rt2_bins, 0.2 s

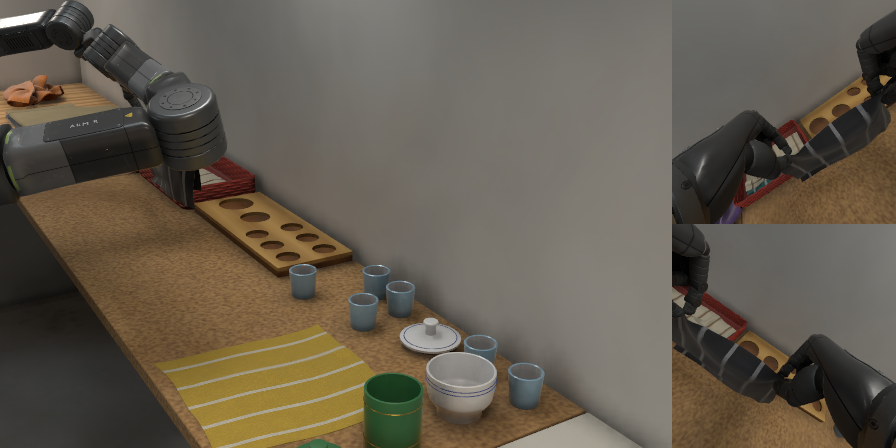R 522 -132 191, 15 8 -98, 97 -20 14, 0, tips 15 34 124, 17 47 124, 6 45 63, -10 43 56, -22 42 51. L 569 36 203, 8 -15 -99, -92 37 -13, 0, tips 12 -39 124, 18 -51 124, 6 -45 63, -10 -43 56, -22 -42 51. Base. Camera -380 -1375 602, 68 65 -35, 69 -72 0

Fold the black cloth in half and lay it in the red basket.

0 138 151 129 127 126 128 255 128 128 128 128 128 128 128 128 128 128 128 128 128 128 128 138 151 130 126 127 128 255 128 128 128 128 128 128 128 128 128 128 128 128 128 128 128 128 128 128
